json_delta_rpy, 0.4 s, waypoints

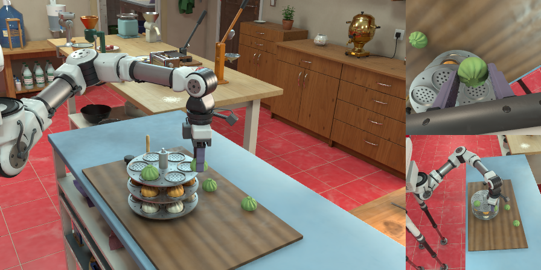R 697 -148 188, 0 -1 -100, -52 -86 0, 47. Base. Camera 68 -922 706, 58 71 -40, 78 -62 4

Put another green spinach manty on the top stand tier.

{"arm": {"position": {"x": -48.6, "y": 40.0, "z": 15.4}, "rotation": {"roll": 0.1, "pitch": 0.5, "yaw": 1.0}, "grip": 0.40}}
